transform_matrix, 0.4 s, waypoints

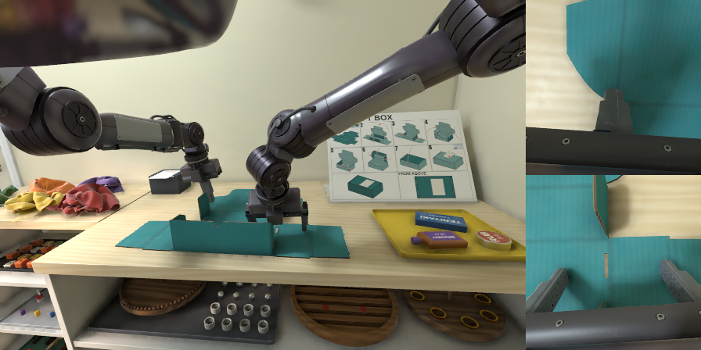R 496 -107 20, 53 -3 -85, 1 -100 4, 110. L 647 121 38, 13 -14 -98, -4 -99 14, 0. Base. Camera -59 -157 304, 95 14 -26, 13 -99 -5
right matrix: 0.849 0.011 0.529 0.496 0.031 -0.999 -0.030 -0.107 0.528 0.042 -0.848 0.020; gripper: 0.110
left matrix: 0.991 -0.037 0.131 0.647 -0.018 -0.989 -0.145 0.121 0.135 0.141 -0.981 0.038; gripper: 0.000
base: 0.000 0.000 0.000

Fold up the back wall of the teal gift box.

right matrix: 0.848 0.014 0.530 0.493 0.057 -0.996 -0.065 -0.112 0.527 0.086 -0.845 0.008
left matrix: 0.991 -0.036 0.132 0.642 -0.017 -0.990 -0.143 0.122 0.136 0.140 -0.981 0.035
